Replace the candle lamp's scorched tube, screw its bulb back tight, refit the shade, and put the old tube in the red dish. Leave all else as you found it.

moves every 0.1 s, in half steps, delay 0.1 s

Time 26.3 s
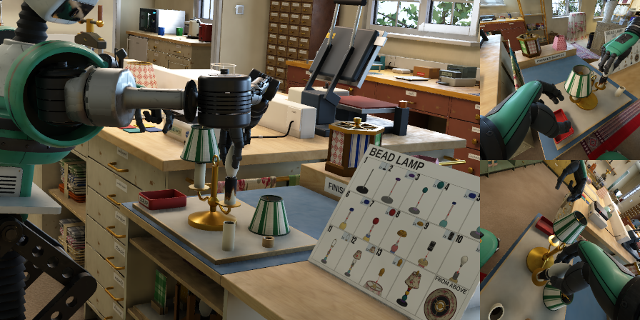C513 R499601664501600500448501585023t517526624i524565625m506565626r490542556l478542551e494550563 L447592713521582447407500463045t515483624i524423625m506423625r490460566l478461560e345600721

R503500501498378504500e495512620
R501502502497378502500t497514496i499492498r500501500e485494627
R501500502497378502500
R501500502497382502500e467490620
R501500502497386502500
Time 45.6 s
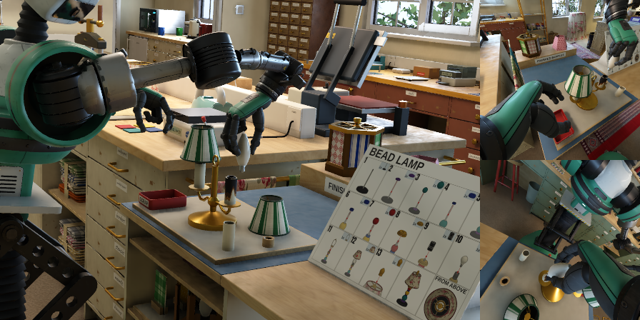C513 R507593659500600500405500468024t515527625i524566625m506567625r490543556l478541551e487537603 L448592713521582447407500463045t515483624i524423625m506423625r490460566l478461560e345600721

R538510467501594502500t501514496i499495498m500492497
R535516470503594501500i499494498e527516391
R533522471502594499500e521524386
R532530472502592499500
R528542477502592499500
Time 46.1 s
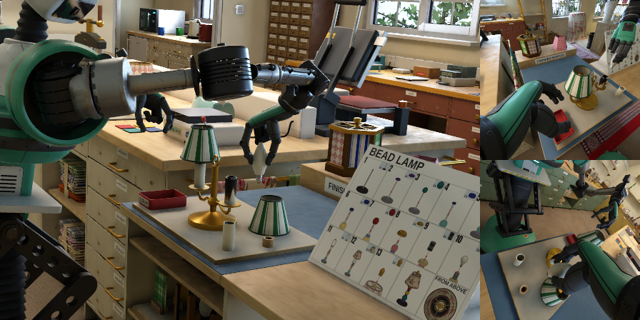C513 R516596651500600500412500547024t515528624i524565625m506567625r490543556l478541551e493540578 L448592713521582447407500463045t515483624i524423625m506423625r490460566l478461560e345600721

R523550480502592499500e494508403
R519564485500594500500e488506412
R516574487502594499500e486500428
R512582490502594499500e486500442
R512578490502590499500e488496460
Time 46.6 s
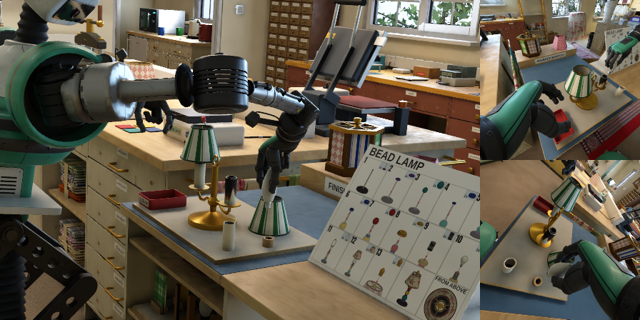C513 R522612646500600499473501596024t515528624i524565625m506567625r490543556l478541551e492543556 L448592713521582447407500463045t515483624i524423625m506423625r490460566l478461560e345601721

R508568490502576499500e493506476
R506552494502558499500e497504488
R502530499502532499500e499504496
hold
R502500499499502498500t501509498i499497500m500494498
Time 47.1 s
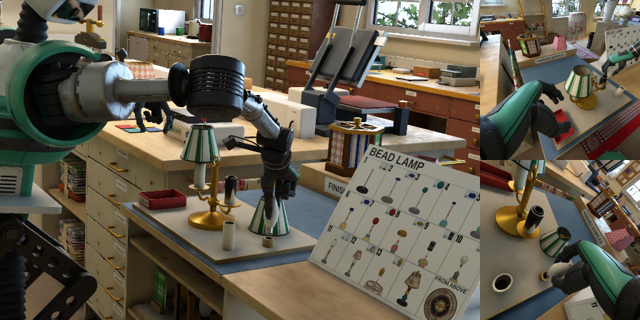C513 R523625645500600501524499597024t515528624i524565625m506567625r490543556l478541551e490543550 L448592713521582447407500463045t515483624i524423625m506423625r490460566l478461560e345600721

hold
Ri499497499
hold
hold
hold
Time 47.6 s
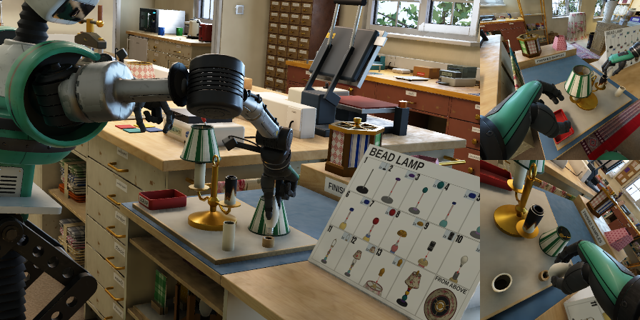C513 R523625645500600500524500597024t515527624i523566625m506567625r490543556l478541551e490543550 L448592713521582447407500463045t515483624i524423625m506423625r490460566l478461560e345601721

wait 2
R497502499
R496506501e499508496
R494510499499500498500e501510497
R497510499e501512497
R499512498e502516499
R500510500e502518499
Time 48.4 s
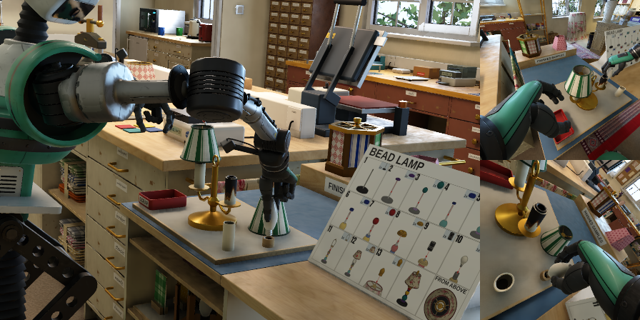C513 R523627645501600499524500597024t515527624i523566625m506567625r490543556l478541551e490545549 L448592713521582447407500463045t515483624i524423625m506423625r490460566l478461560e345600721

R499512498e501514497
R500510500e501514497
R500510500
R500512500
R500510500
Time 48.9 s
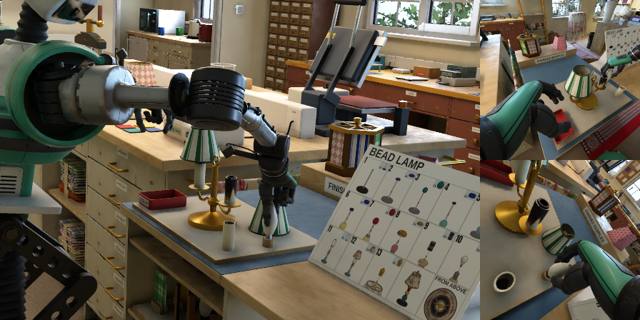C513 R523629645501600499524500597024t515527624i523566625m506567625r490543556l478541551e490548549 L448592713521582447407500463045t515483624i524423625m506423625r490460566l478461560e345601721

R500510500
R500508500
hold
hold
hold
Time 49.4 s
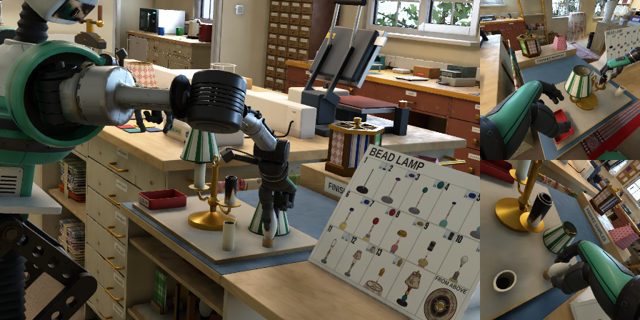C513 R523632645501600499524500597024t515527624i523566625m506567625r490543556l478541551e491549549 L448592713521582447407500463045t515483624i524423625m506423625r490460566l478461560e345601721

Rt500505499i500498500m500497499 L510492475506506501500
R499498498t500499500i500499500m500499500 L520482444511514502500
R499496498i500501500m500501500 L536472409517524503500
R500494500t500499500i500502500m500502500 L546468388520528506500
R500478500t500499500i500503500m500503500 L559472382523528506500
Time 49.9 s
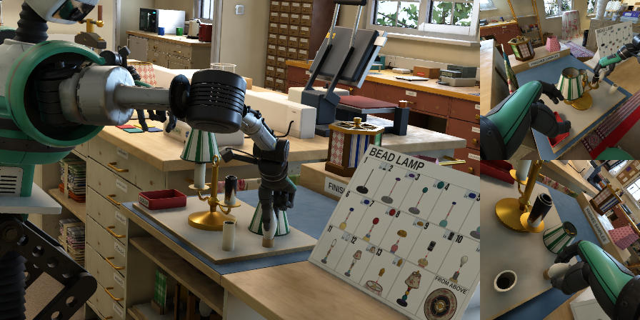C513 R523631645501600499524500597027t515525624i523566625m506568625r490543556l478541551e491549549 L451589703515585450404501472045t515483624i524423625m506423625r490460566l478461560e351598725

R500458500t500497500i500503500m500503500 L573480385528526506500e651484508
R497430495502506503500t500491500i500509500m500508500r500500503l500500502 L588494397529522505500e661486487
R492418488508514509500t500491500i500509500m500508500r500499504l500499503 L600506405533516502500e656480471
R477438472516534521500r500498507l501498506 L609518418533512502500e641476460
R464466459524552532500 L613524428534510501500
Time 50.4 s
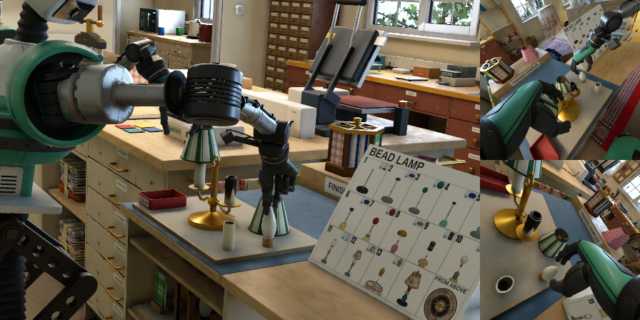C513 R522619644499600502528499596043t515518624i524576625m506576626r490542558l478541553e489546545 L469587677503595470400500491045t515483624i524423625m506423625r490460566l478461560e386592726

R455488450530562538500r500500503l500500503 L615536438534508501500
R451496448531564540500r500500502l500500502 L610546449532506501500
R450500449531564540500r500500502 L591550471526502500500
R451502451530562538500 L566546490518500498500
R456502459525554534500r500500502l501500501 L534530501
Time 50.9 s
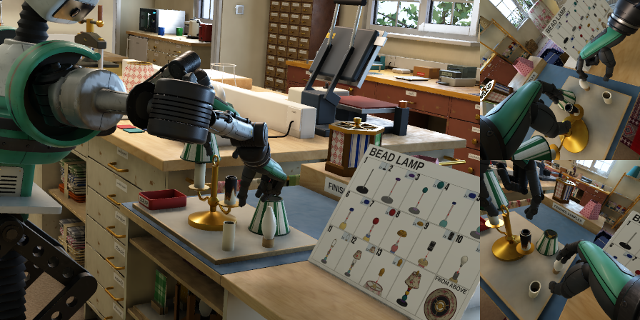C513 R510615634478592532572493569048t515516624i524578625m506579626r490541564l478540558e476551524 L496596664499600496400499498045t515483624i524423625m506423625r490460566l478461560e412586713

R466500470519540526500 L513514501
R481500486510522515500
R494500494
L501500502500500500500
R500500500500500500500
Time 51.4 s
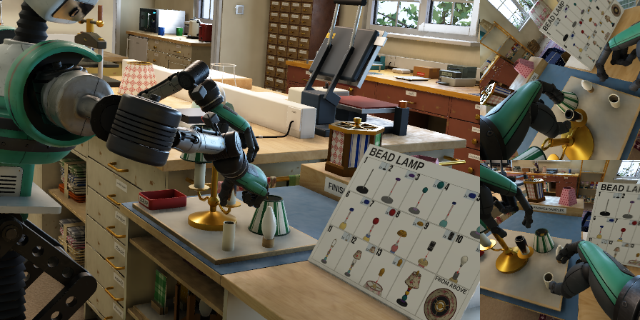C513 R503614628475582551590500544048t515516624i524578625m506579626r490541566l479539559e465556514 L500600664500600500400500498045t515483624i524423625m506423625r490460566l478461560e414586711

hold
hold
hold
hold
R497514507 L498528501
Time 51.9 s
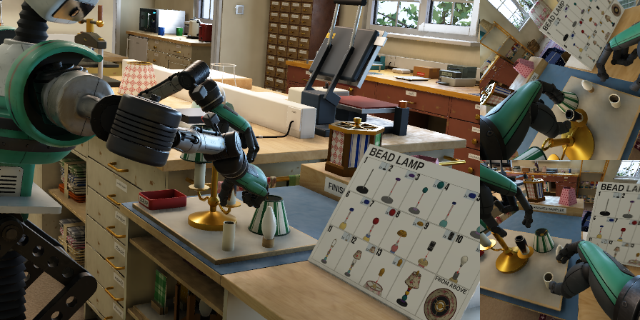C513 R503614628475582552590500544048t515516624i524578625m506579626r490541566l479539559e465557514 L500600664500600500400500498045t515483624i524423625m506423625r490460566l478461560e414586711

R493532512 L496556505
R488552518 L496568505
R486560519 L499554503
R486560519 L500532500
R489550517
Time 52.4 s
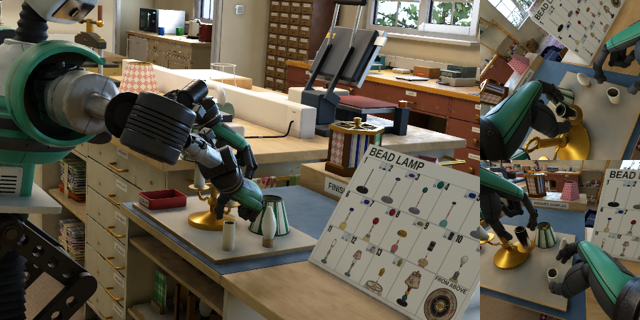C513 R501625631475582551590500544048t515516624i524578625m506579626r490541566l479539559e470556518 L500612665500600500400500498045t515483624i524423625m506423625r490460566l478461560e410591711

R493536514
R497526509
R498514504
hold
hold
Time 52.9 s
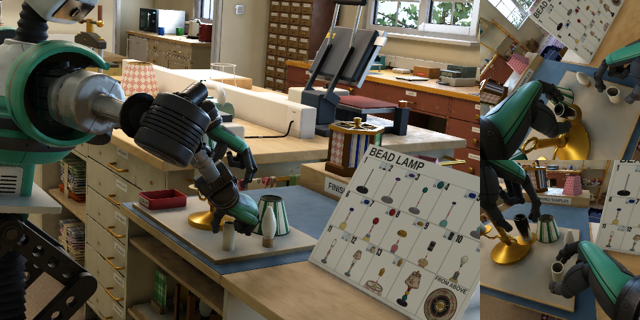C513 R500632634475582551590500544048t515516624i524578625m506579626r490541566l479539559e475557523 L500613665500600500400500498045t515483624i524423625m506423625r490460566l478461560e410591711

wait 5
Rt500506500i500495500m500494500 L497498499t500494500i500505500m500505500
Rt500511500i500489500m500488500 Lt500488500i500511500m500511500
Rt500512500i500488500m500488500 Lt500488500i500512500m500511500
Rt500511500i500488500m500488500 L500500500t500489500i500511500m500511500
Rt500505500i500495500m500494500 Lt500497499i500501500m500501500r500500499
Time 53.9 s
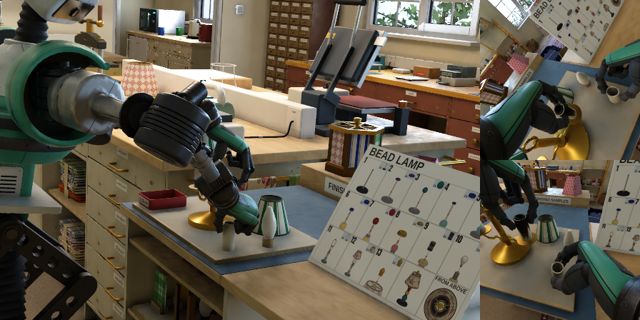C513 R500632634475582551590500544025t515526624i524567625m506567626r490541566l479539559e475557523 L500613665500600500400500498024t515472625i524434625m506433625r490460566l478461560e410591711

Rt500500499i500499500m500499499 Lt501494498i499501499m500501499r500500497l501500497
Rt500505498i500499499m500498498r500500499l500500499
Rt501508498i499498499m500497498r500500497l500500497 Lt500493499i500505499m500505499r500500497
Li500505499r500500497l500500498
Rm499496499r500500497 Lr500500497l500500498
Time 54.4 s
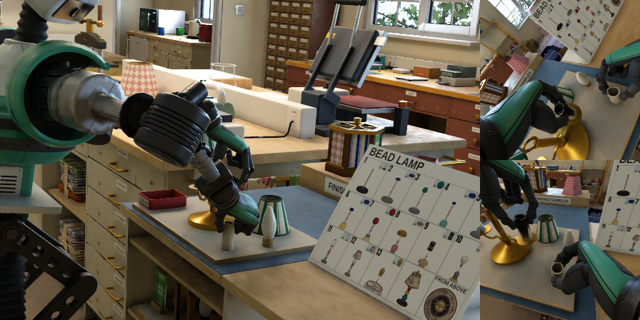C513 R500632634475582551590500544022t515527624i524565625m507565625r490541564l479540558e475557523 L500613665500600500400500498022t515471624i524435625m506434625r490460563l479461557e410591711

R498494501r500500497l501500498 L500488500t500493498m500503499r500500497l500500498
R498484501t500506499l501501498 L500468500r500499497l501499498
R498468501i500497500r500500497l500501498 L500440500
R499448503 L500418500
R498428508i500497499r500501497l500500498 L485408503497500499500r500499499l500499499e515462512
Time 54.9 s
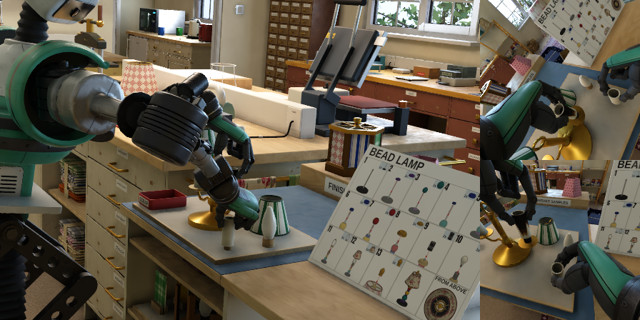C513 R500628634475582551590500544022t515527624i523565626m506565626r490541560l479540554e474557522 L500605665500600500400500498022t515471624i524435625m506434625r490460559l479460554e411589711

R500412514 L462416511490500499500
R499402520 L430436525483498499500
R498398526 L402456533474498500500t501493499i499503500r499499499l500500499
R498402530 L385470540468496499500
R498410540 L379478546467496498500
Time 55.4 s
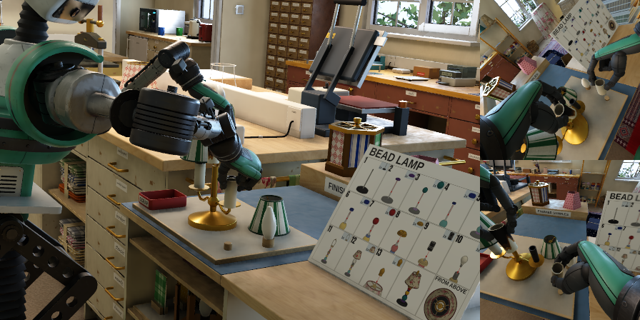C513 R500606638475582551590500544022t515527624i524565625m506565626r490541558l479540553e472554520 L485588670501599487400501496022t515471624i524435625m506434625r490458558l479459552e407586718

R497428554 L385486559467492498500
R499450570 L394494575467488498500
R498474580 L409506591467482498500
R497490586 L423518606470478498500
R496504574 L437528616472474497500
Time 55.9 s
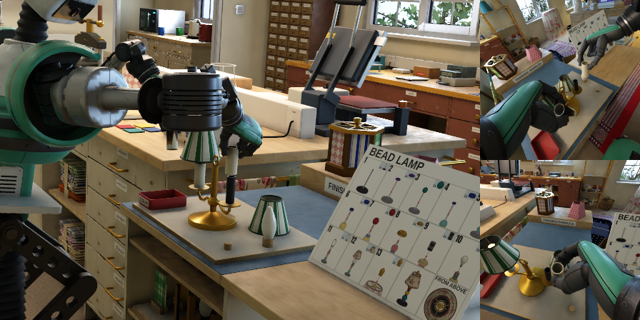C513 R500592654475582551590500544022t515527624i524565625m506565626r490541558l479540553e481547531 L459586686508592461401502486022t515471625i523435626m506434625r490458557l478459552e374594728

R498510552 L447532619475472495500e369508479
R499510524 L455530606479474497500e401514470
R500504507 L463524586483478497500
Rt499507499r500501499l500501499 L475516557489486498500
L490510528496492501500
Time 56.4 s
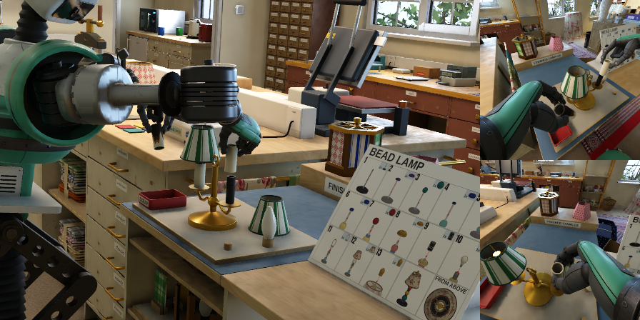C513 R499594663475582551590500544022t515527624i524565625m506565626r490541558l479540553e488545543 L448592711520582447406501465022t515471625i523435626m506434625r490458557l478459552e345597724

hold
hold
hold
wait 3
R503502501
R504506502498500501500
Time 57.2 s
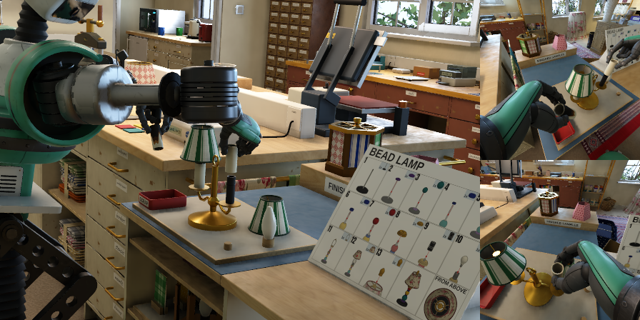C513 R499594663475582551590500544022t514527625i524564625m506565626r490542557l478541552e488545543 L448593713521582447407500464022t515471625i523435626m506434625r490458557l478459552e343598722

R504508502497500502500
R501510502496500501500
R500510500e502494506
R500512500
R500510500
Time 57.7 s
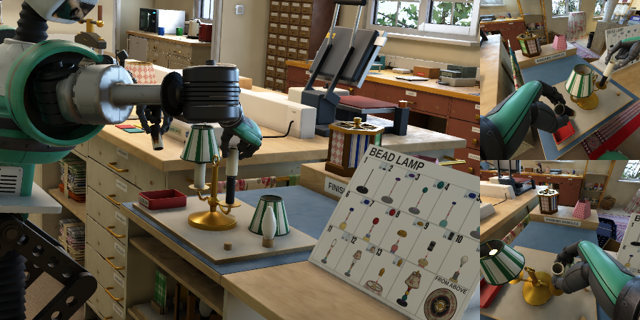C513 R500596664474583549590501544022t514527625i523564625m506565626r490542557l478541552e488545544 L448593713521582447407500464022t515471625i523435626m506434625r490458557l478459552e343598722

R500512500
R500508500
hold
R500500500
hold
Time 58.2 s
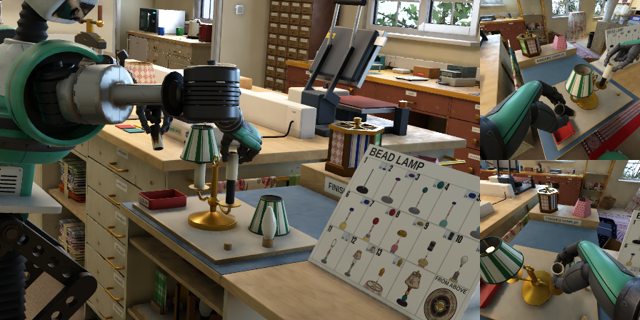C513 R500598664474583549590501544022t514527625i523564625m506565626r490542557l478541552e488545544 L448593713521582447407500464022t515471625i523435626m506434625r490458557l478459552e343598722

hold
R500512500
R500528500
R499544498498500501500
R499552498
R499552498t501507498m501497499
R500546500
